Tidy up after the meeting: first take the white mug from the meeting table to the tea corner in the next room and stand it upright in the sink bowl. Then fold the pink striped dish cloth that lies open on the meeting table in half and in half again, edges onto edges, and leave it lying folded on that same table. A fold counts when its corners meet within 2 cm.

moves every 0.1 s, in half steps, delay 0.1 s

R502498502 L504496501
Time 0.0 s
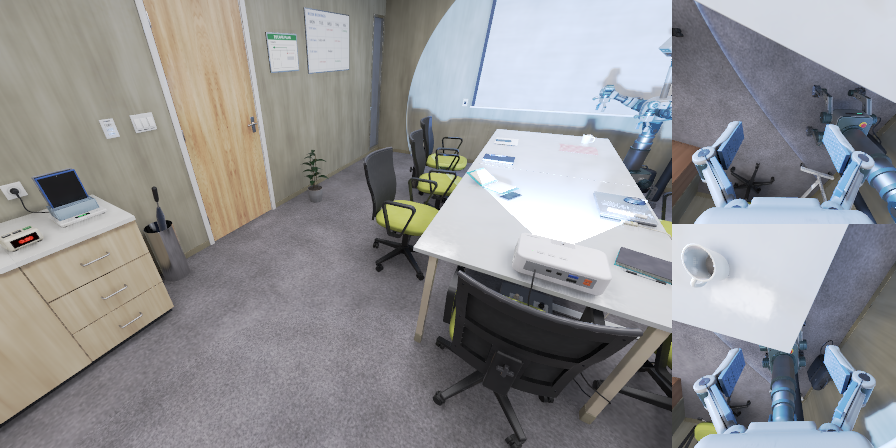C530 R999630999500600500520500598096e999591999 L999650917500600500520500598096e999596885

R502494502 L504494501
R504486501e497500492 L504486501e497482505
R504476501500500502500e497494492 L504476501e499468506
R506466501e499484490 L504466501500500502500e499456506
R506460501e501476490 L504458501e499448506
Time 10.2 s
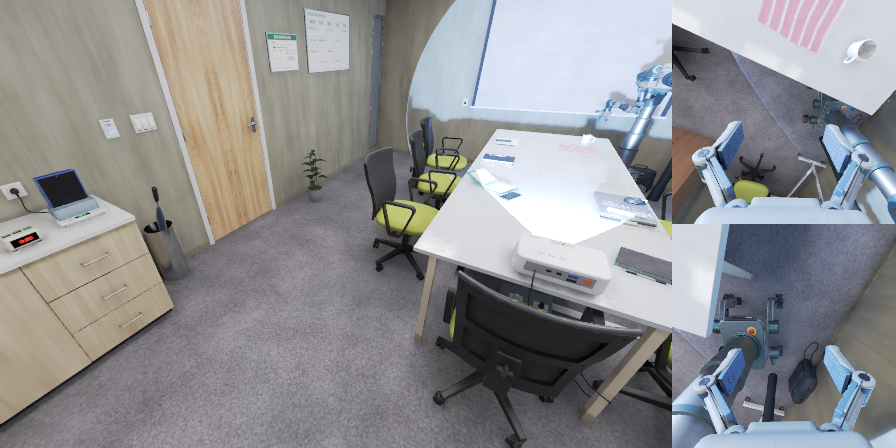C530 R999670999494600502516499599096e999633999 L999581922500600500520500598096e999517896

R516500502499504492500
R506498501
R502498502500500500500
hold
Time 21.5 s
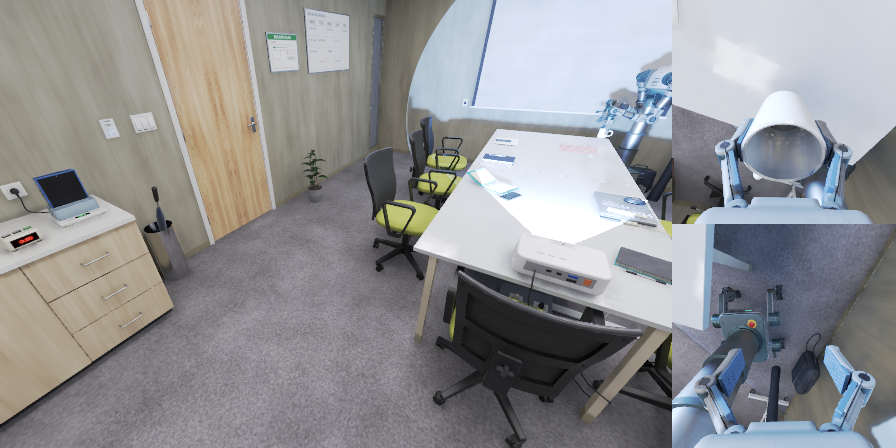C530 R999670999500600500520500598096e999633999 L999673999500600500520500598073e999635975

E507498
E527490
E558479
E591468
E620458
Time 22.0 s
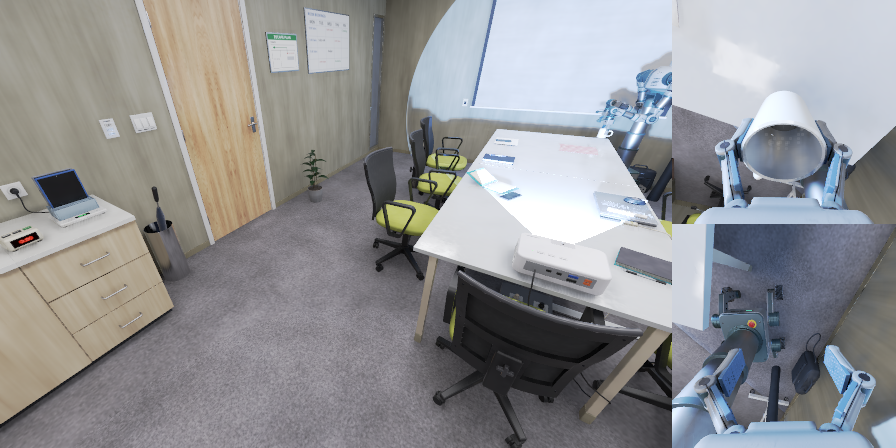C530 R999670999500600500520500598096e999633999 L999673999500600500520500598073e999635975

E640451
E649447
E646448
E631454
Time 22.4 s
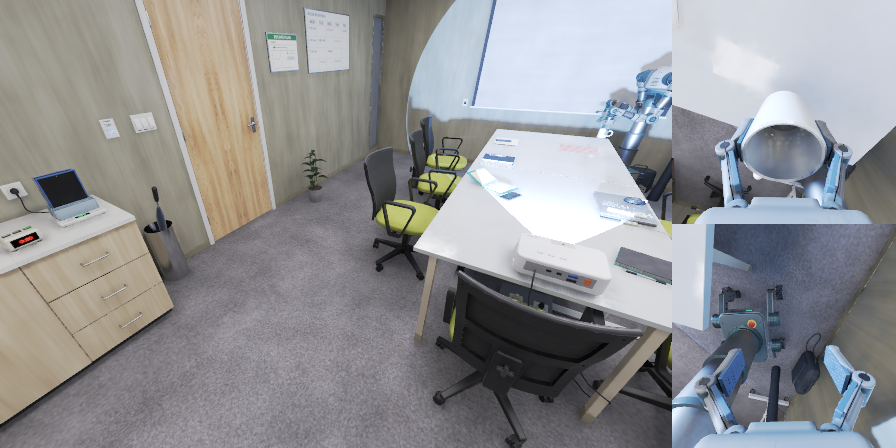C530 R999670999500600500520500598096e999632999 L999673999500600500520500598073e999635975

E605463
E571475
hold
hold
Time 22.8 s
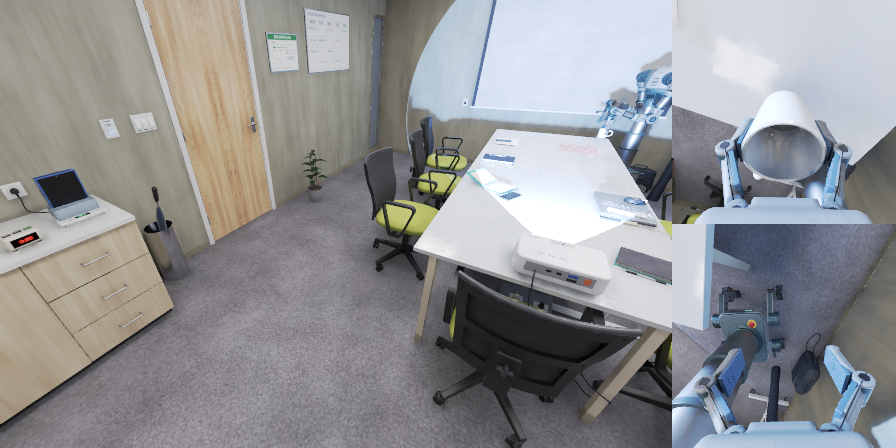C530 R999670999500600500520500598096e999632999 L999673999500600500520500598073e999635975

hold
hold
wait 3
E495501
E479504
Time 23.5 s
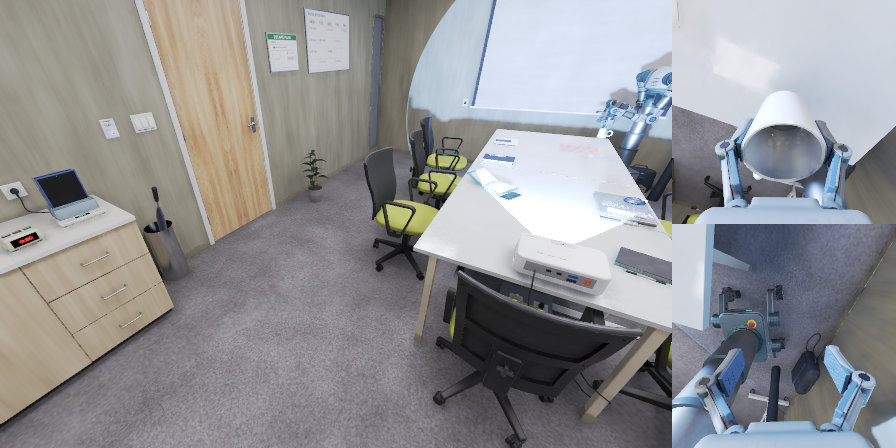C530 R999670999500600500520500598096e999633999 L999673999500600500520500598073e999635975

E453508
E424513
E396517
E371521
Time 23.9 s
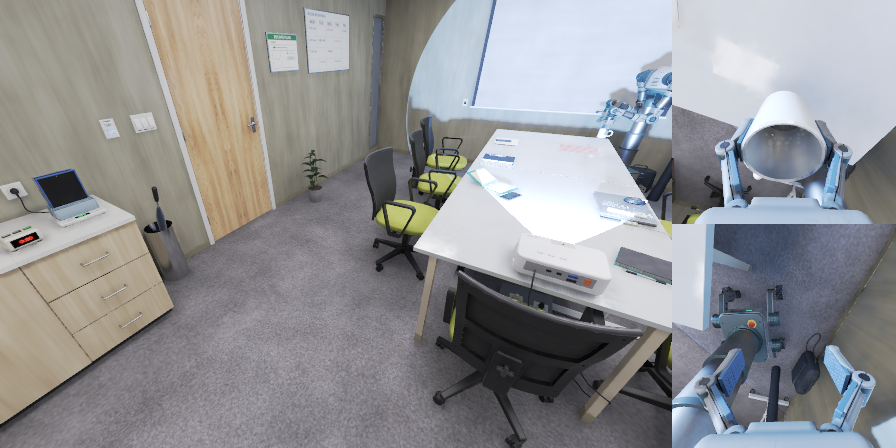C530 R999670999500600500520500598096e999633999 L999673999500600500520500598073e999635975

E352525
E338527
E331529
E331528
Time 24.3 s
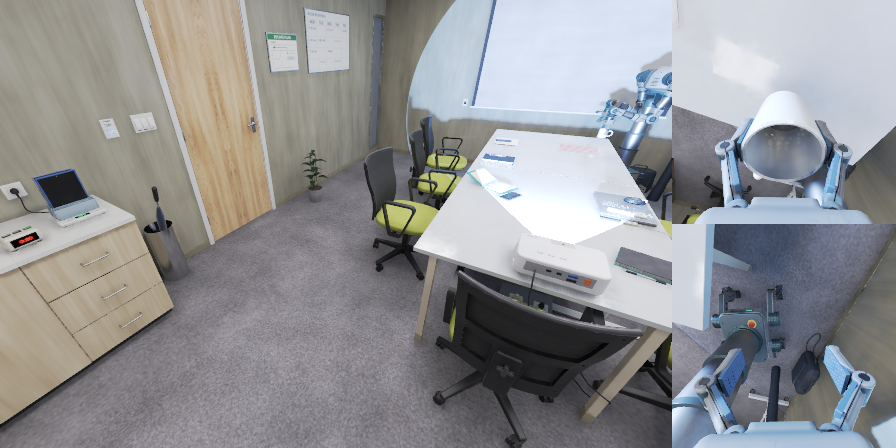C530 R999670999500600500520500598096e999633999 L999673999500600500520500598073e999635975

E338527
E352525
E371522
E396518
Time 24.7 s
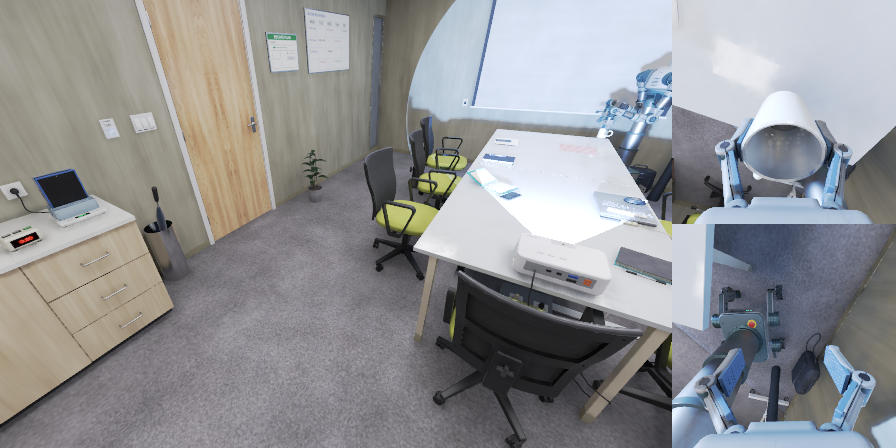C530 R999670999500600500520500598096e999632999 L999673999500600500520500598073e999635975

E425513
E456507
hold
hold
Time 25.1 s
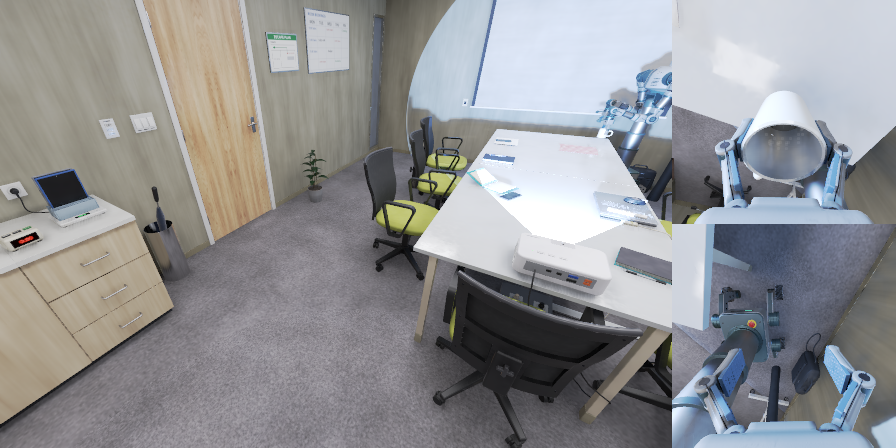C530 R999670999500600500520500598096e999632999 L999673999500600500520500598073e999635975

hold
hold
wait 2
E502500
E519496
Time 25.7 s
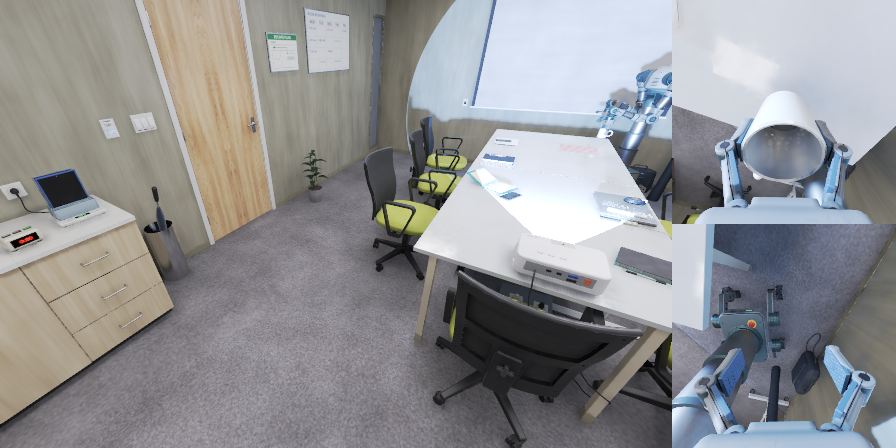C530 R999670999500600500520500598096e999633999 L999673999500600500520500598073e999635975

E548489
E581481
E603476
E608475
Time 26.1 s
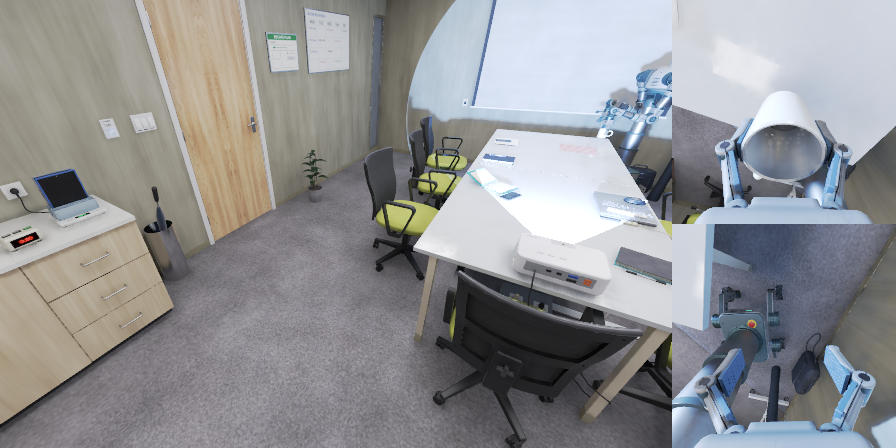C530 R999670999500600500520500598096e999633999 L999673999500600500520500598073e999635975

E593479
E562486
hold
hold
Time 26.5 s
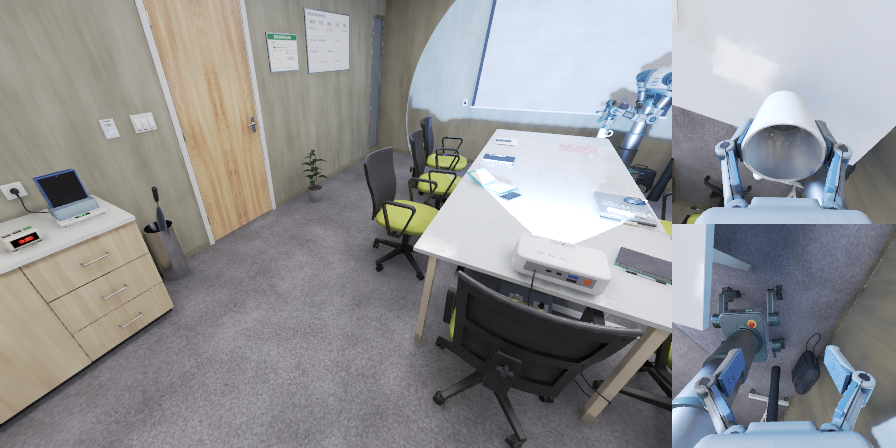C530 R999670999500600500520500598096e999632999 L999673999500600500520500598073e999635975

hold
hold
hold
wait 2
B496494492
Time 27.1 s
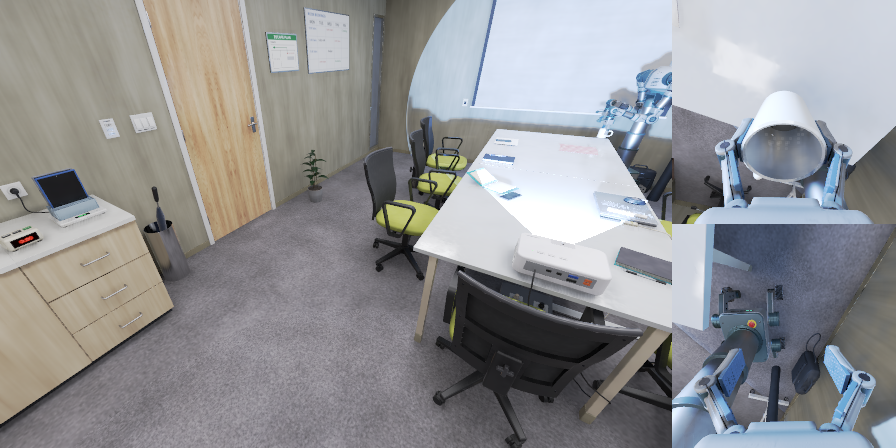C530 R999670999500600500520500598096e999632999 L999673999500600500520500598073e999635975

B489484477
B481473460
B474463447
B469456437
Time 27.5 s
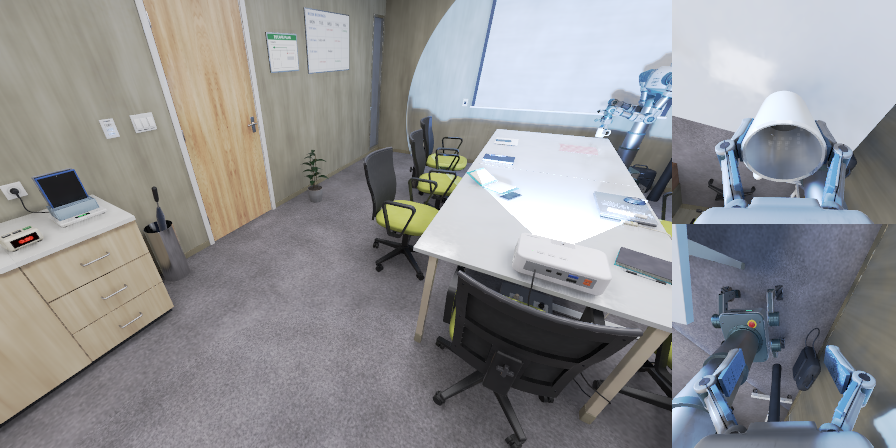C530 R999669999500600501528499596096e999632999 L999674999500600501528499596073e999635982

B467453432
B467454432
B469459438
B474467448
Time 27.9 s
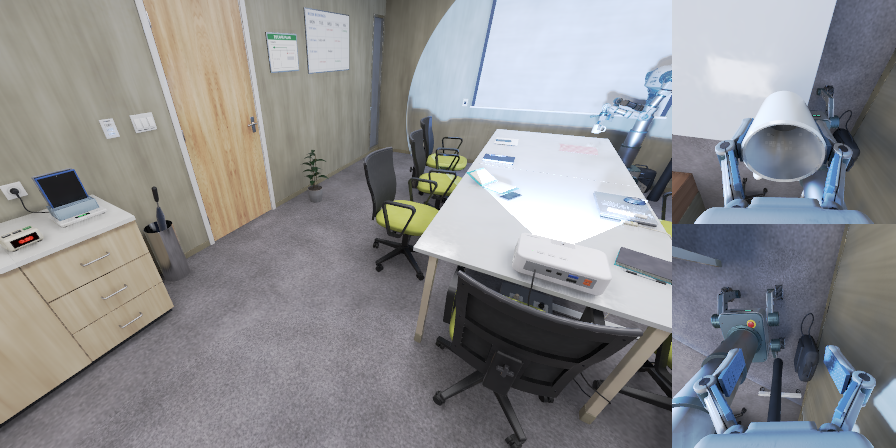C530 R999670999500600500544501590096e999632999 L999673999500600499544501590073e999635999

B481477462
B490487479
hold
hold
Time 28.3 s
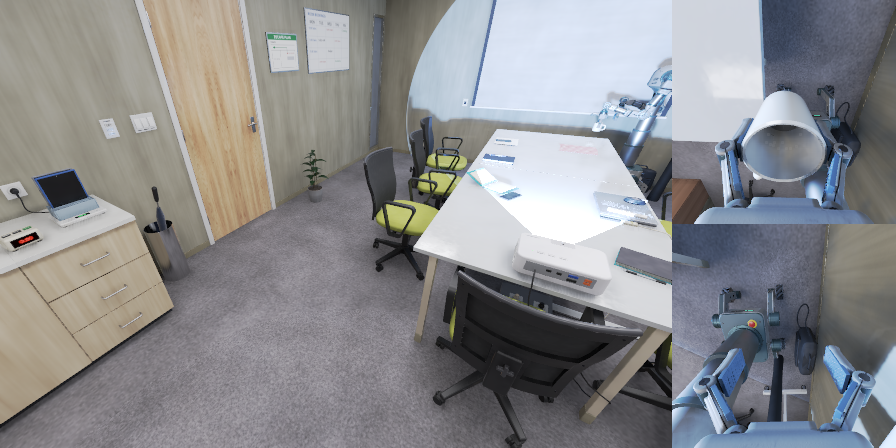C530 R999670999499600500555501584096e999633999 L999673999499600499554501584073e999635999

hold
hold
hold
hold
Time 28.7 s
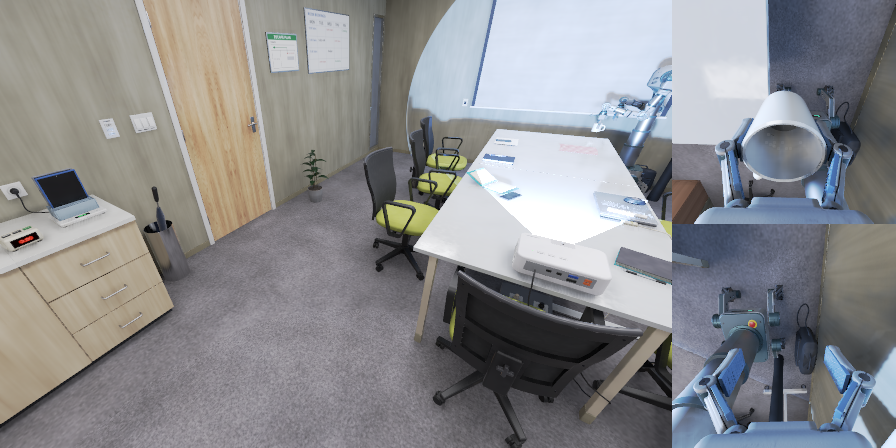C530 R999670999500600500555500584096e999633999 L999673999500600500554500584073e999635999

hold
hold
hold
hold
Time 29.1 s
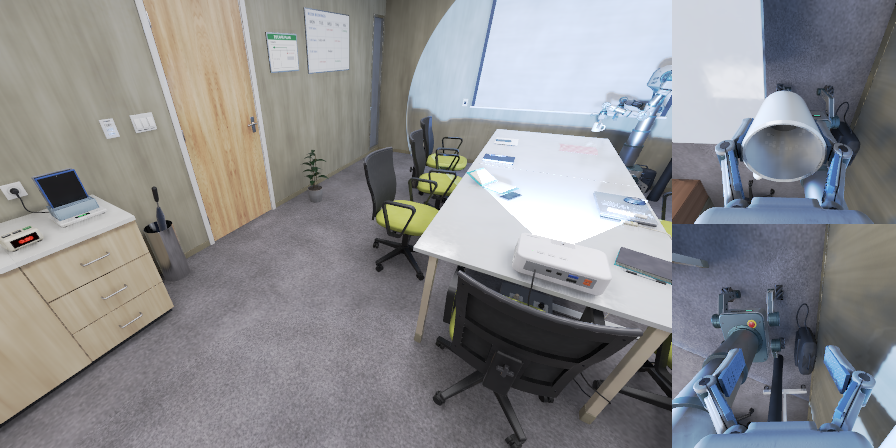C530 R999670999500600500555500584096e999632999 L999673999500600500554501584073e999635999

B500500500 E500497
E500488
L502496499 E500482
E500484
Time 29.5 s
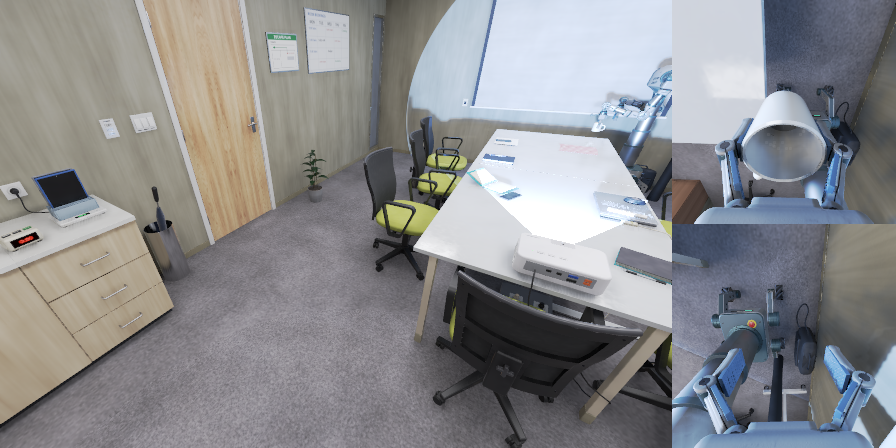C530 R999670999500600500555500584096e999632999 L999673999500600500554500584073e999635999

hold
hold
hold
hold
hold
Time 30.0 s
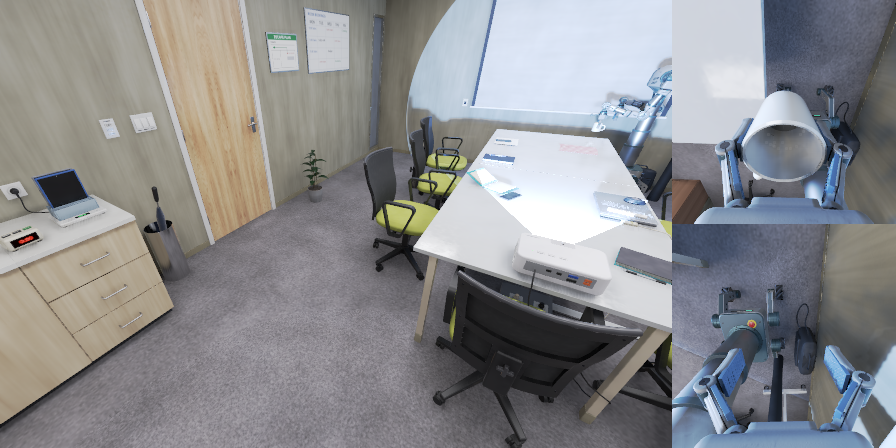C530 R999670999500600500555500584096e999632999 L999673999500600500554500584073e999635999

hold
B501500500
B508500500
B520499500
B534498501
B547498501
